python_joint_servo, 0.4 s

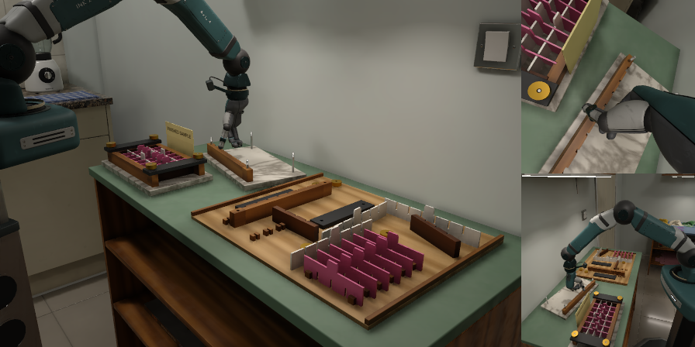R joints 15 54 79 46 -65, 587 -169 900, -38 -46 -80, 52 61 -60, 0, tips 60 50 112, 19 42 117, 5 40 109. Torso joints 703. Base. Camera -439 -880 1254, 80 50 -33, 52 -85 -1
arm.servo_j([0.266, 0.950, 1.386, 0.801, -1.137])
arm.gripper.move(0.000)
arm.move_thumb(0.060, 0.050, 0.112)
arm.move_index(0.019, 0.042, 0.117)
arm.move_middle(0.005, 0.040, 0.109)
torso.move(0.703)
base.move(0.000, 0.000, 0.000)

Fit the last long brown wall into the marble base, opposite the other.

arm.servo_j([0.266, 0.929, 1.388, 0.823, -1.137])
arm.move_index(0.020, 0.042, 0.116)
arm.move_middle(0.005, 0.040, 0.110)
base.move(0.000, 0.000, -0.001)
